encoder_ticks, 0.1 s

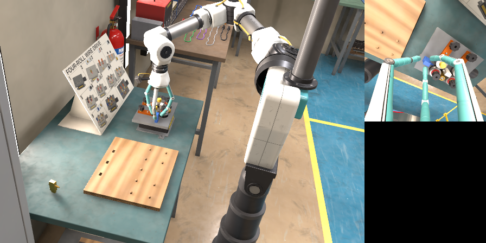R joints 107 61 -120 111 -89 74 -48, 433 -262 110, -2 -2 -100, 10 -99 2, 29, tips 0 -21 199, 18 11 199, -18 10 199. Torso joints 428. Camera 86 879 918, 17 -80 -57, -95 -29 12
3261,2736,680,3305,1041,2889,1501,29,0,-21,199,18,11,199,-18,10,199,428

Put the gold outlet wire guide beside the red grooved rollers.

3277,2706,704,3299,1070,2910,1504,29,0,-21,199,18,11,199,-18,10,199,428
